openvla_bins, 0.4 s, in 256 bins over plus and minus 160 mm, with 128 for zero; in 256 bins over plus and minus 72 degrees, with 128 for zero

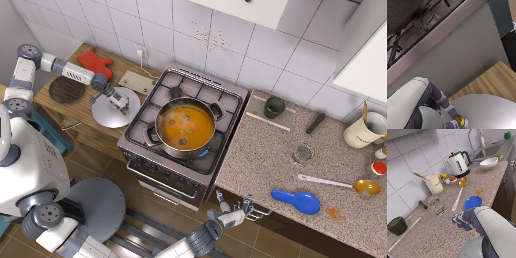R 150 246 919, 12 -54 83, 99 17 -3, 96, tips 15 -12 123, 21 106 124, 4 106 125, -13 107 122, -28 104 102. L -412 -106 1446, -5 45 89, -91 -39 15, 0, tips 15 -39 123, 16 -56 124, 6 -44 70, -10 -40 61, -21 -40 55. Base. Camera 1326, 5 -45 -89

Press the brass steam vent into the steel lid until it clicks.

128 128 128 128 128 128 255 128 128 128 128 128 128 128 128 128 128 128 128 128 128 128 128 128 128 128 128 128 0 127 140 134 126 117 133 128 128 126 128 127 126 128 128 126 128 128 128
